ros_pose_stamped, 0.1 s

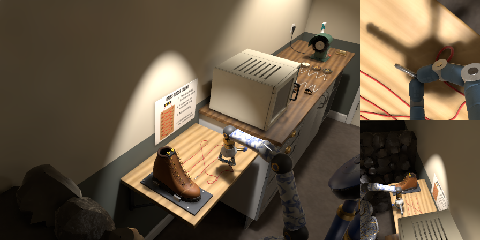R 507 -266 846, -1 -21 -98, 5 98 -21, 57, tips 0 -93 137, 9 0 131, -9 0 131. Base. Camera 121 1125 2038, 38 -75 -54, -87 -48 5
pose: {position: {x: 0.5067, y: -0.2655, z: 0.8460}, orientation: {x: -0.025, y: -0.994, z: 0.107, w: 0.004}}
gripper: {position: 0.0573}
thumb: {thumb_x: 0.0000, thumb_y: -0.0927, thumb_z: 0.1368}
index: {index_x: 0.0088, index_y: 0.0000, index_z: 0.1310}
middle: {middle_x: -0.0085, middle_y: 0.0002, middle_z: 0.1309}
base: {forward: 0.0000, left: 0.0000, turn_left: 0.000}

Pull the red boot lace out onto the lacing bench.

pose: {position: {x: 0.5068, y: -0.2651, z: 0.8679}, orientation: {x: -0.027, y: -0.994, z: 0.107, w: 0.004}}
gripper: {position: 0.0422}
thumb: {thumb_x: 0.0000, thumb_y: -0.0923, thumb_z: 0.1371}
index: {index_x: 0.0037, index_y: -0.0001, index_z: 0.1279}
middle: {middle_x: -0.0034, middle_y: 0.0001, middle_z: 0.1279}
